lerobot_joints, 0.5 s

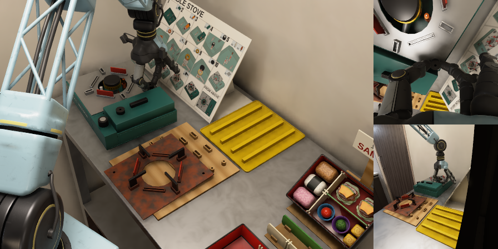R joints -22 50 -1 85 0 45 23, 774 285 95, 0 -1 -100, 100 -1 0, 21, tips 0 -24 175, 30 107 170, 0 20 177, -30 107 171. Torso joints 589. Camera -116 -457 969, 61 41 -68, 56 -83 1
{"j1.pos": -22.3, "j2.pos": 50.2, "j3.pos": -0.7, "j4.pos": 84.6, "j5.pos": 0.2, "j6.pos": 45.1, "j7.pos": 22.6, "grip.pos": 14, "thumb_x.pos": 0.0, "thumb_y.pos": -24.2, "thumb_z.pos": 175.5, "index_x.pos": 30.3, "index_y.pos": 107.2, "index_z.pos": 170.2, "middle_x.pos": 0.0, "middle_y.pos": 20.1, "middle_z.pos": 177.4, "ring_x.pos": -30.3, "ring_y.pos": 107.2, "ring_z.pos": 170.8, "t1.pos": 589.3}

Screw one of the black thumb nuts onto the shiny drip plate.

{"j1.pos": -29.6, "j2.pos": 50.7, "j3.pos": -11.9, "j4.pos": 84.7, "j5.pos": 12.0, "j6.pos": 45.6, "j7.pos": 60.3, "grip.pos": 4, "thumb_x.pos": 0.0, "thumb_y.pos": -21.6, "thumb_z.pos": 175.0, "index_x.pos": 30.3, "index_y.pos": 102.6, "index_z.pos": 173.1, "middle_x.pos": 0.0, "middle_y.pos": 16.2, "middle_z.pos": 176.4, "ring_x.pos": -30.3, "ring_y.pos": 107.5, "ring_z.pos": 170.3, "t1.pos": 589.3}
